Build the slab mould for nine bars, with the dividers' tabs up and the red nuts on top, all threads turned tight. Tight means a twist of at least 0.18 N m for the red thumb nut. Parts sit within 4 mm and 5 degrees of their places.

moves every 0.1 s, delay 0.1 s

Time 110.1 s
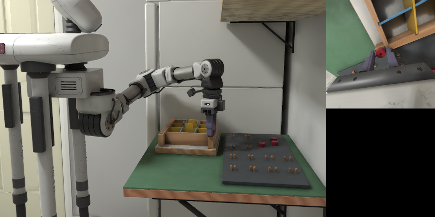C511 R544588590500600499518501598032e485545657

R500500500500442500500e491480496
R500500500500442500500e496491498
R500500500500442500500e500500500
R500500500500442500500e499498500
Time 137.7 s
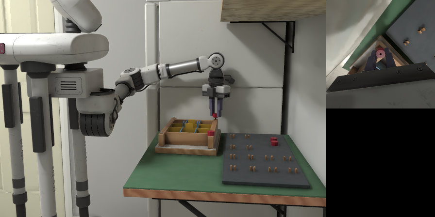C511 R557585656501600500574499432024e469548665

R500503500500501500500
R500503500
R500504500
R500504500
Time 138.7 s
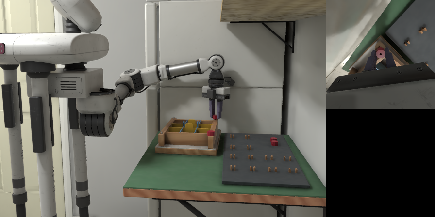C511 R557586656501600499573499432024e469548666

R500500500500555500500e500497499
R500500500500556500500
R500500500500556500500
R500500500500556500500e499498500
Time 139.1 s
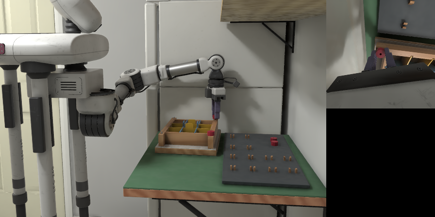C511 R557586656501600499507499400024e469549666

R500500500500556500500
R500500500500556500500
R500500500500556500500e501502500
R500500500500556500500e499493498
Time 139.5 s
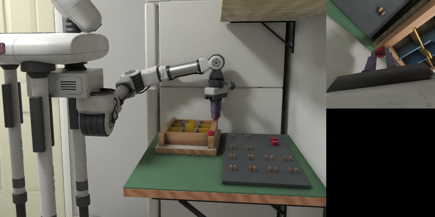C511 R557586656501600499430500428024e470550666

R500500500500556500500
R500500500500556500500
R500500500500556500500e500499500
R500500500500555500500e499494499
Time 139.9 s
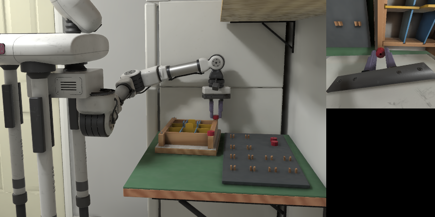C511 R557587656501600499401501514024e469549666

R501500500500555500500
R501500500500556500500
R501500500500556500500
R501500500500552500510
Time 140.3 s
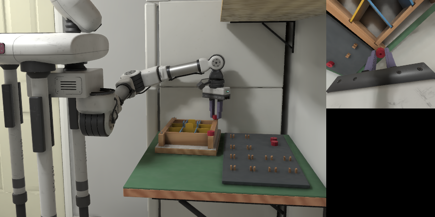C511 R557587656500600499444501583024e470551666

R501500500500533500508
R501500500500512500500
R500500500500502500500
R499500500500496500500
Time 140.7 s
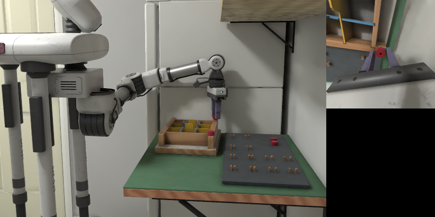C511 R558587656501600500481501598034e471553666

R500500500500476500500
R500500500500456500500
R500500500500446500500
R500500501500444500500
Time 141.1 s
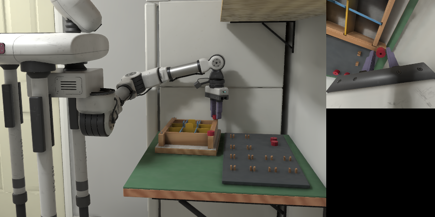C511 R557587656500600499441501581032e470550666

R500500500500444500500
R499500500500444500500e496487497
R500500500500445500500
R500500500500445500500
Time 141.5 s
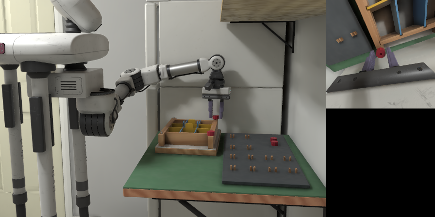C511 R557587656500600499402500520032e469547665

R500500500500444500500
R500500500500444500500
R500500500500444500500
R500500500500444500500
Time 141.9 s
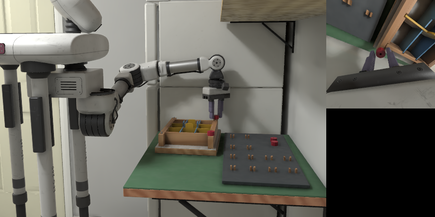C511 R558587656500600499426500433032e468541663

R500500500501444500500e498496499
R500500500501444500500
R500500500500444499500e499501501
R500499500500444499500e499504502
